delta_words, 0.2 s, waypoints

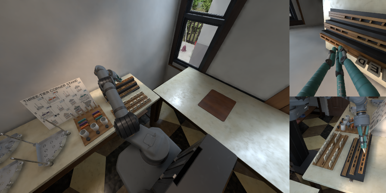R -264 678 811, 30 77 56, 15 54 -83, 10. Base. Camera 828, 0 76 65, 100 0 0

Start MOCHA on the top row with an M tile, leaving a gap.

R left 4 down 2 tipaway 1 tipright 1 close 3 B500500500
